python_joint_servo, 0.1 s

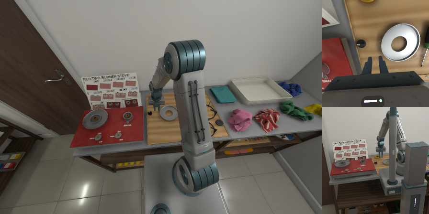R joints -13 32 4 114 -3 34 20, 506 130 114, 1 1 -100, -1 -100 -1, 19. Torso joints 554. Base. Camera -1 144 759, 63 -6 -78, -9 -100 0
arm.servo_j([-0.220, 0.562, 0.075, 1.982, -0.058, 0.592, 0.343])
arm.gripper.move(0.019)
torso.move(0.554)
base.move(0.000, 0.000, 0.000)

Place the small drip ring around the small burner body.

arm.servo_j([-0.085, 0.555, 0.060, 2.025, -0.051, 0.562, 0.270])
